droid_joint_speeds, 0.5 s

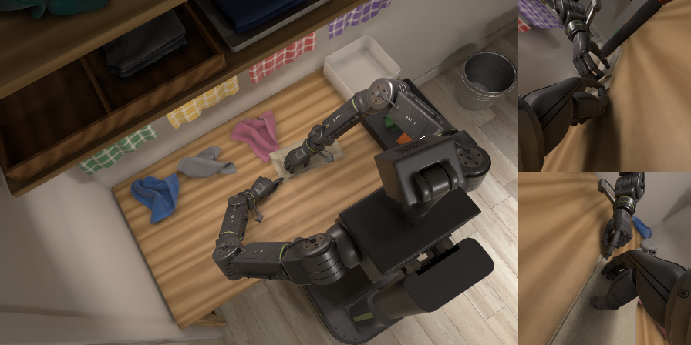R joints 80 6 -141 74 10 7 76, 462 32 820, 0 2 -100, 15 99 2, 44, tips 12 11 104, 18 68 106, 3 67 105, -11 68 102, -23 70 92. L joints 39 44 -85 68 -22 33 62, 457 157 789, 12 -36 -93, -29 88 -38, 0, tips 28 -66 79, 24 -93 101, 4 -33 54, -9 -31 49, -19 -31 46. Torso joints 842. Base. Camera -40 342 2288, 36 -11 -93, -51 -85 -10

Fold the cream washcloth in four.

[0.00, 0.01, 0.00, 0.01, 0.00, 0.00, -0.01, 0.74, 0.003, 0.039, -0.008, 0.000, -0.020, -0.004, 0.002, -0.010, -0.003, 0.000, -0.012, 0.000, -0.001, -0.012, -0.001, 0.00, 0.00, 0.00, 0.00, 0.00, 0.00, 0.00, 1.00, 0.000, 0.000, 0.000, -0.002, 0.005, 0.001, 0.000, 0.000, 0.000, 0.000, 0.000, 0.000, 0.000, 0.000, 0.000, 0.000, 0.000, 0.000, 0.000]
